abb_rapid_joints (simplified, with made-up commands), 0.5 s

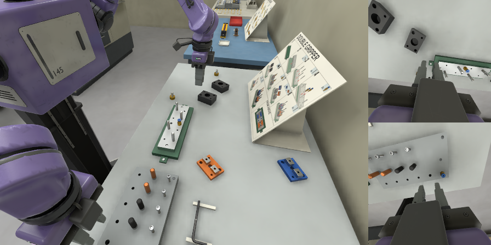R joints 164 61 3 122 -51 -76 52, 409 -359 109, 0 1 -100, 3 -100 -1, 27. L joints 146 12 16 104 -11 -55 40, 500 197 132, 0 0 -100, 1 -100 0, 19. Torso joints 772. Base. Camera 606 -409 471, -20 71 -68, 96 27 0
T_ROB_R: MoveAbsJ [164.3,61.1,3.1,121.6,-50.5,-75.5,51.8], v10, fine, tool0;
T_ROB_R: g_MoveTo 27.5;
T_ROB_L: MoveAbsJ [145.6,12.1,16.1,103.9,-10.9,-55.5,40.2], v10, fine, tool0;
T_ROB_L: g_MoveTo 19.0;
Set_torso [771.7];
Set_base [0.0,0.0,0.0];

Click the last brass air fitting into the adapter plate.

T_ROB_R: MoveAbsJ [163.7,65.4,-0.5,115.9,-53.8,-76.2,45.5], v100, fine, tool0;
T_ROB_L: MoveAbsJ [144.2,16.9,12.2,101.9,-13.5,-55.8,35.0], v150, fine, tool0;
